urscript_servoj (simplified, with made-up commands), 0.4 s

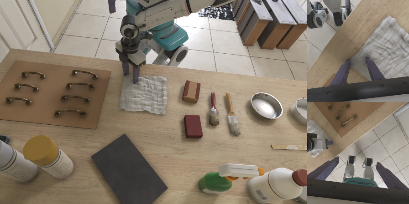R joints 136 -2 -97 70 -44 97 -107, 365 70 250, 0 0 -100, 0 -100 0, 128. L joints -33 135 24 118 118 -60 47, 395 289 13, 1 0 -100, -7 100 -1, 52. Torso joints 229. Camera 728 748 666, -41 -37 -83, -75 65 8
right: servoj([2.3771, -0.0409, -1.6989, 1.2293, -0.7595, 1.7012, -1.8695])
right: rq_move(0)
left: servoj([-0.5707, 2.3488, 0.4214, 2.0567, 2.0566, -1.0443, 0.8135])
left: rq_move(152)
set_torso([0.229])

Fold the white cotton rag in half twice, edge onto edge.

right: servoj([2.3770, -0.0425, -1.6990, 1.2263, -0.7594, 1.7025, -1.8705])
left: servoj([-0.4764, 2.2681, 0.4529, 2.0027, 2.0907, -1.2211, 0.5133])
left: rq_move(174)
